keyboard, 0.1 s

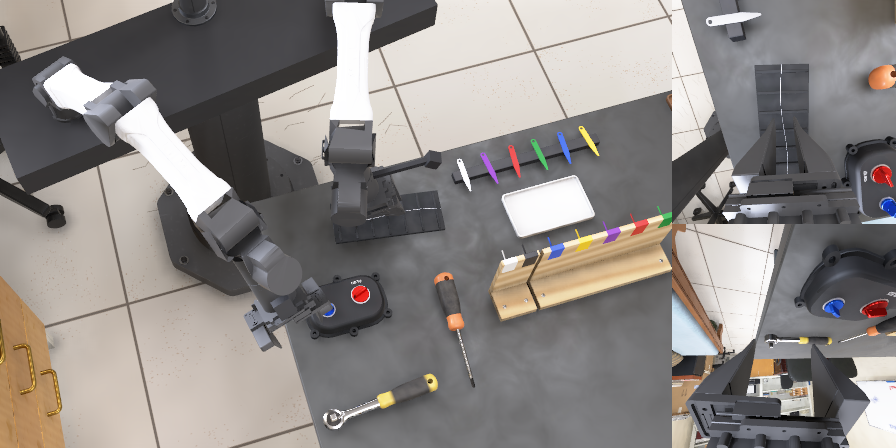R -61 1393 472, 43 75 -50, 85 -14 51, 75. L 113 1426 716, 28 96 0, 20 -6 -98, 24. Camera 2271, 0 90 43, 100 0 0

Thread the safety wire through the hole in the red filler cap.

L> x2
